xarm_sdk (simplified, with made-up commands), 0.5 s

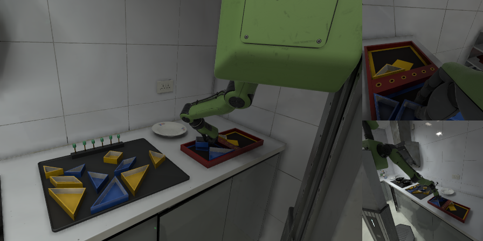R 268 -603 58, 13 -41 -90, -97 -25 -3, 0, tips 15 38 124, 23 52 125, 6 52 125, -10 43 56. Base. Camera 51 391 550, 32 -87 -36, -93 -37 6
arm.set_servo_cartesian([267.7, -603.2, 58.2, -178.3, -25.6, -76.1])
arm.set_gripper_position(0)
arm.move_thumb(14.7, 38.4, 124.1)
arm.move_index(23.2, 51.8, 125.1)
arm.move_middle(6.4, 52.4, 124.6)
arm.move_ring(-9.9, 43.1, 55.7)
base.move(0.0, 0.0, 0.0)

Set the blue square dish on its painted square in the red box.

arm.set_servo_cartesian([267.6, -608.1, 38.4, -176.1, -24.9, -77.1])
arm.move_thumb(16.6, 52.3, 119.1)
arm.move_index(21.5, 46.0, 122.4)
arm.move_middle(5.4, 46.5, 121.8)
arm.move_ring(-9.9, 43.2, 55.7)
